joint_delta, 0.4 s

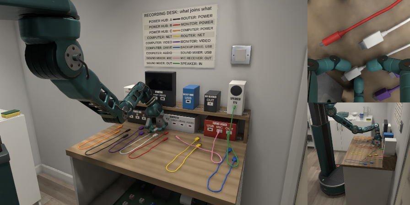R joints -28 44 62 -39 -94 -110, 590 189 1, 1 0 -100, -65 76 -1, 31, tips 0 -24 136, 21 12 136, -21 12 137. Torso joints 580. Base. Camera -96 -536 430, 66 70 -26, 72 -69 -2

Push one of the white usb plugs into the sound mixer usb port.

R500500498500502501486t500507500i494497501m507496500
